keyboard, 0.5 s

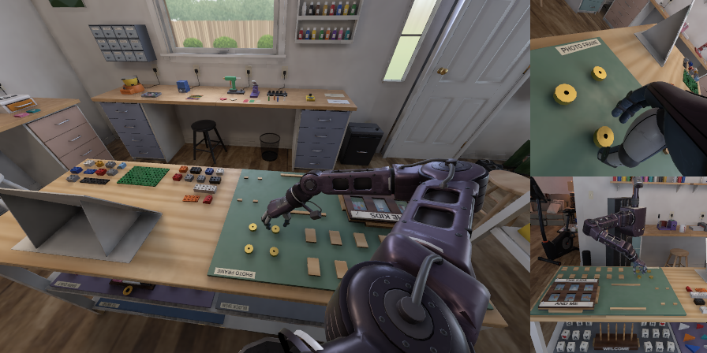R 39 510 341, 0 100 0, -100 0 -7, 41, tips 12 12 105, 20 66 105, 5 66 105, -8 34 55, -18 33 50. Base. Camera 564, 0 65 76, 100 0 0

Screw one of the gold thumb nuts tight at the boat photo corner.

> a2 f27 w4
